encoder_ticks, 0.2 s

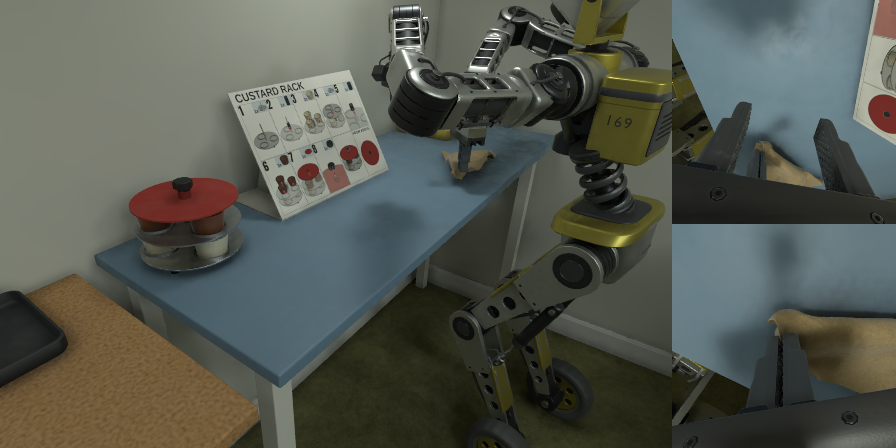R joints 109 -7 -109 107 -76 65 51, 265 87 49, 0 0 -100, 84 -54 0, 2. L joints 134 85 -107 130 -66 99 -52, 297 298 202, 6 -17 -98, 98 -16 9, 53. Torso joints 352. Base. Camera -348 1077 463, 66 -59 -46, -66 -75 0
3289,1972,810,3271,1178,2788,2623,2,3571,3020,833,3523,1300,3172,1461,53,352,0,0,2048

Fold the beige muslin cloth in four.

3286,1962,810,3265,1176,2785,2628,4,3571,3021,833,3523,1300,3171,1461,53,352,0,0,2048
